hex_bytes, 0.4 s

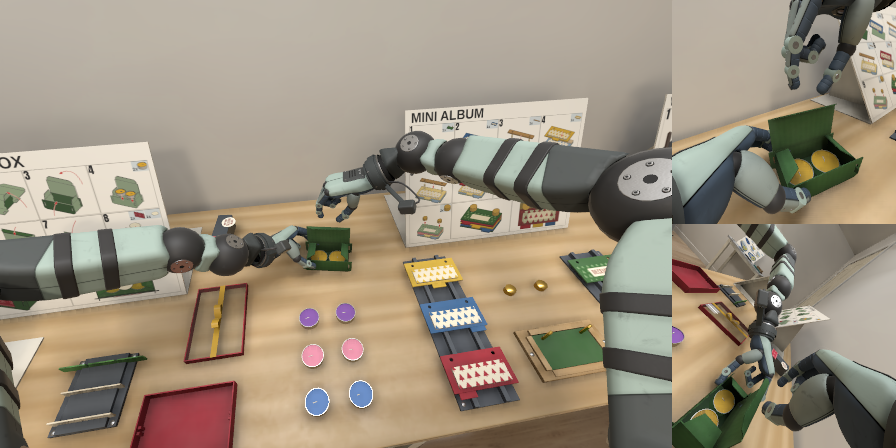R -11 403 411, -31 95 0, -95 -31 0, 14, tips 12 20 104, 12 58 105, 5 37 62, -8 34 55. L -50 498 390, 70 72 -1, -2 0 -100, 47, tips 11 -10 104, 20 -69 105, 6 -69 105, -8 -36 47. Base. Head 0 46. Camera 526, 0 72 69, 100 0 0

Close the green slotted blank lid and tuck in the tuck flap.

6CE81D823AE88067FCD0D8008008008008008008008008008008008007F67FC7FB80080080099E800800800800800800800800800800800800800800800800800
